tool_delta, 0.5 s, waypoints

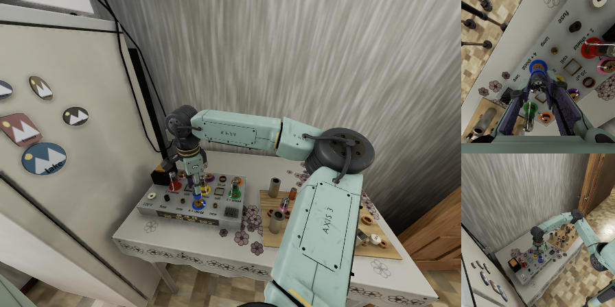R -123 409 379, 0 100 0, -50 0 87, 27. Base. Head 24 35. Camera 567, 0 58 82, 100 0 0

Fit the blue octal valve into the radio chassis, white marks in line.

R501501512499500500490 B499500500
